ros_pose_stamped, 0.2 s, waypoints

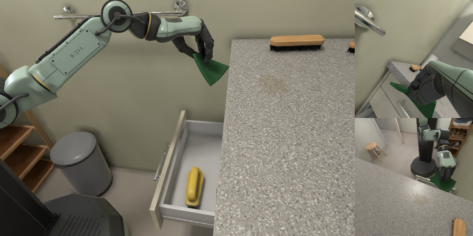R 595 404 940, 41 20 -89, 80 38 46, 0, tips 19 49 148, 28 62 151, 7 62 152, -16 58 146. Camera 688 -217 1231, -22 73 -64, 97 22 -9
pose: {position: {x: 0.5948, y: 0.4039, z: 0.9396}, orientation: {x: 0.518, y: 0.823, z: 0.199, w: 0.124}}
gripper: {position: 0.0000}
thumb: {thumb_x: 0.0186, thumb_y: 0.0487, thumb_z: 0.1484}
index: {index_x: 0.0284, index_y: 0.0624, index_z: 0.1509}
middle: {middle_x: 0.0067, middle_y: 0.0622, middle_z: 0.1520}
ring: {ring_x: -0.0164, ring_y: 0.0583, ring_z: 0.1457}

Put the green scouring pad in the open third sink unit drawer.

pose: {position: {x: 0.5902, y: 0.4327, z: 0.9332}, orientation: {x: 0.523, y: 0.824, z: 0.183, w: 0.117}}
thumb: {thumb_x: 0.0248, thumb_y: 0.0860, thumb_z: 0.1289}
index: {index_x: 0.0247, index_y: 0.0363, index_z: 0.1391}
middle: {middle_x: 0.0065, middle_y: 0.0464, middle_z: 0.1435}
ring: {ring_x: -0.0163, ring_y: 0.0581, ring_z: 0.1456}
